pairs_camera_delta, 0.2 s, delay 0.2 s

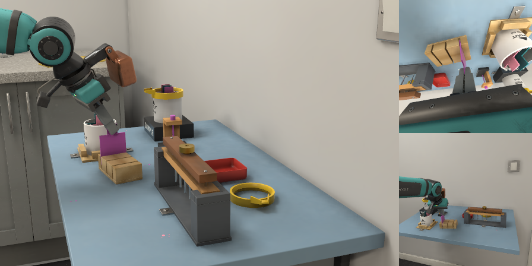R -194 -12 1135, 44 76 47, -49 -23 84, 1. Camera 1238, -1 -96 -28

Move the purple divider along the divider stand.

position x=+0 y=+6 z=+1 grip=-1
